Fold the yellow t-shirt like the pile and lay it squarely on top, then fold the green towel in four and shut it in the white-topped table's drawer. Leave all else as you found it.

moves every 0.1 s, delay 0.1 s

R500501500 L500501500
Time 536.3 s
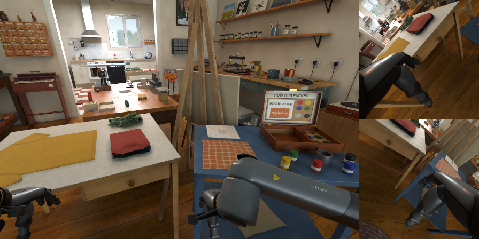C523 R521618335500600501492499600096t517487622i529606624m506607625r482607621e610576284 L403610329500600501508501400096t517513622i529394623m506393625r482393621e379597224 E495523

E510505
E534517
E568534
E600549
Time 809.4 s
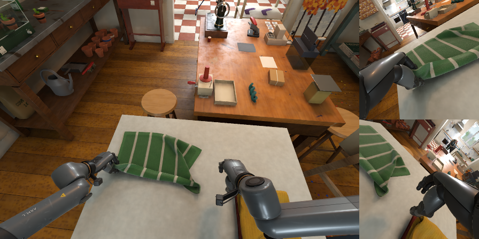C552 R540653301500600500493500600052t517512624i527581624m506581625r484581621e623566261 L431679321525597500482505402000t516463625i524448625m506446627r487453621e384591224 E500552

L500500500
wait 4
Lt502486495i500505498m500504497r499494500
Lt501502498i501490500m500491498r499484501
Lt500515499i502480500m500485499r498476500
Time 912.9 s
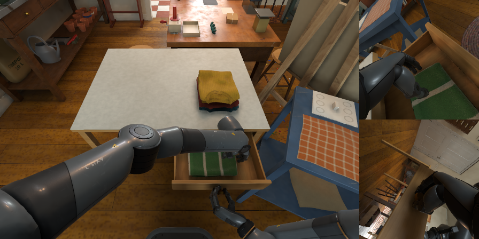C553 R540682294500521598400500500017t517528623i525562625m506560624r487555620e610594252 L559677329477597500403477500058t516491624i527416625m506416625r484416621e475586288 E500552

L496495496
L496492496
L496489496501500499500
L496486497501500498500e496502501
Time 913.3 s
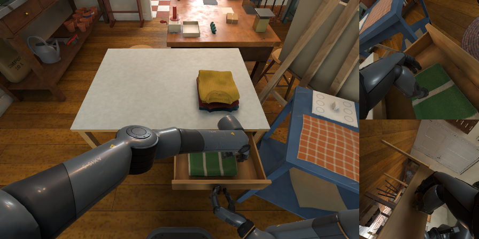C553 R540682294500521598400500500017t517528623i525562625m506560624r487555620e610594252 L559675329478598500402478500058t516491624i527416625m506416625r484416621e473586289 E500552

L497481497500500497500
L496477496500500497500
L495472496501500496500
L494470497501499495500
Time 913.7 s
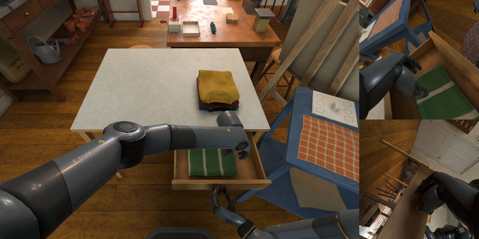C553 R540682294500521598400500500017t517528623i525562625m506560624r487555620e610594252 L558666328483599501401483500058t516491624i527416625m506416625r484416621e464586293 E500552

L491469496500498495500
L487468495500497496500
L480468494500496497500
L475469493500496496500e466491508
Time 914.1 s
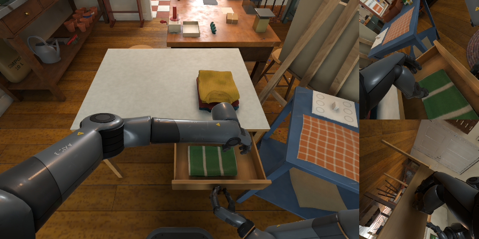C553 R540682294500521598400500500017t517528623i525562625m506560624r487555620e610594252 L553652328490599500401490496058t516491624i527416625m506416625r484416621e450584297 E500552

L469471492500496496500
L466472492500496497500
L464475491500496497500
L463478491500497497500
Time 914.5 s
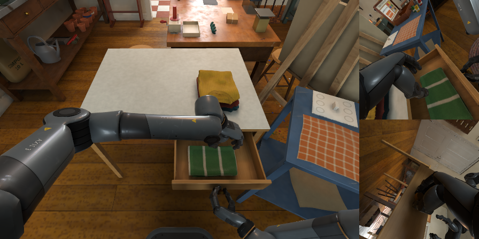C553 R540682294500521598400500500017t517528623i525562625m506560624r487555620e610594252 L540640325496600500401496489058t516491624i527416625m506416625r484416621e431581297 E500552

L463482491500496497500
L465485490500495498500
L466487490500494499500
L466489490500492500500
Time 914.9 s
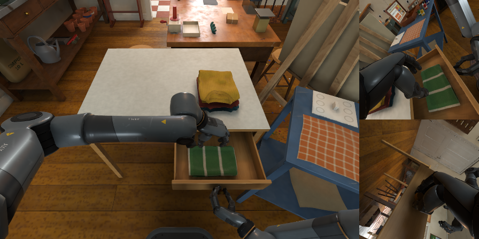C553 R540682294500521598400500500017t517528623i525562625m506560624r487555620e610594252 L525633322500600501402500482058t516491624i527416625m506416625r484416621e414579292 E500552

L466490490500491500500
L466491489500491500500
L465491489500491501500
L465491489500491501500
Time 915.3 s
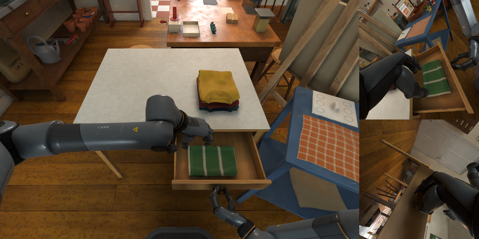C553 R540682294500521598400500500017t517528623i525562625m506560624r487555620e610594252 L512629319501600501405501470058t516491624i527416625m506416625r484416621e403578285 E500552

L464492488500491501500
L463493487500491500500
L463493488500491500500e475482478
L463494488500492501500e477479478
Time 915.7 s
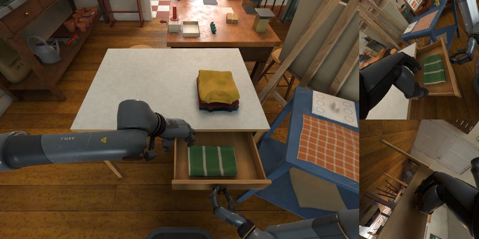C553 R540682294500521598400500500017t517528623i525562625m506560624r487555620e610594252 L497625315501600501410501457058t516491624i527416625m506416625r484416621e390574274 E500552

L472496490500494501500e484483484
L482499492500496500500e492491491
L490499493500498500500e500516490
L490499494500498500500e506544480
